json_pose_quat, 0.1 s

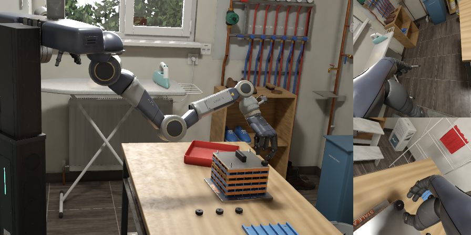R 498 -596 173, -1 0 -100, -9 -100 0, 32, tips 15 24 124, 24 70 126, 6 70 125, -10 40 66, -21 39 60. L 337 357 363, 0 0 -100, -100 0 0, 96, tips 15 12 123, 21 -106 124, 4 -106 125, -13 -107 122, -28 -104 102. Base. Camera -905 -1400 746, 72 63 -28, 67 -74 6
{"right": {"position": [0.498, -0.596, 0.173], "rotation": [0.001, -0.999, 0.045, 0.004], "gripper": 0.032, "thumb": [0.015, 0.024, 0.124], "index": [0.024, 0.070, 0.126], "middle": [0.006, 0.070, 0.125], "ring": [-0.010, 0.040, 0.066], "little": [-0.021, 0.039, 0.060]}, "left": {"position": [0.337, 0.357, 0.363], "rotation": [0.001, 0.707, -0.707, 0.000], "gripper": 0.096, "thumb": [0.015, 0.012, 0.123], "index": [0.021, -0.106, 0.124], "middle": [0.004, -0.106, 0.125], "ring": [-0.013, -0.107, 0.122], "little": [-0.028, -0.104, 0.102]}, "base": [0.000, 0.000, 0.000]}

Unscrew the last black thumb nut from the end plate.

{"right": {"position": [0.517, -0.601, 0.165], "rotation": [0.000, -0.997, 0.075, 0.000], "thumb": [0.015, 0.023, 0.124], "middle": [0.006, 0.071, 0.125], "little": [-0.021, 0.039, 0.059]}, "left": {"position": [0.336, 0.357, 0.363]}}
